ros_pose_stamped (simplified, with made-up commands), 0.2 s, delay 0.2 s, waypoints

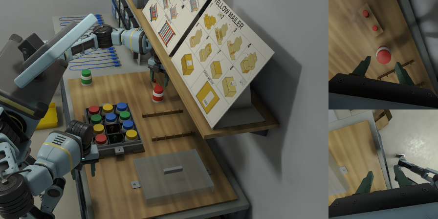R 347 -256 130, 0 1 -100, -94 -33 0, 57. L 590 388 128, 0 0 -100, 90 -44 1, 68. Base. Camera 600 -1199 1208, 1 78 -62, 100 4 8
right_pose: {position: {x: 0.3468, y: -0.2560, z: 0.1298}, orientation: {x: -0.815, y: 0.580, z: 0.001, w: 0.003}}
right_gripper: {position: 0.0573}
left_pose: {position: {x: 0.5896, y: 0.3883, z: 0.1276}, orientation: {x: 0.848, y: 0.531, z: 0.000, w: 0.003}}
left_gripper: {position: 0.0684}
base: {forward: 0.0000, left: 0.0000, turn_left: 0.000}

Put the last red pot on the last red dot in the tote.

right_pose: {position: {x: 0.3476, y: -0.2555, z: 0.1299}, orientation: {x: -0.815, y: 0.579, z: -0.003, w: -0.002}}
left_pose: {position: {x: 0.5903, y: 0.3891, z: 0.1226}, orientation: {x: 0.848, y: 0.531, z: 0.001, w: 0.001}}
base: {forward: 0.0001, left: 0.0000, turn_left: 0.000}
